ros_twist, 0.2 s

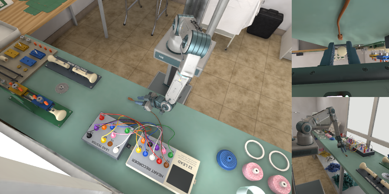R 501 -53 41, 4 -84 -54, 100 4 0, 25. Base. Camera 951 207 958, -46 -21 -86, -49 87 5

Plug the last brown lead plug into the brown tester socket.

twist: {linear: {x: 0.002, y: -0.090, z: -0.023}, angular: {x: 0.00, y: 0.00, z: 0.00}}
gripper: {position: 0.025}
cmd_vel: {linear: {x: 0.000, y: 0.000}, angular: {z: 0.00}}
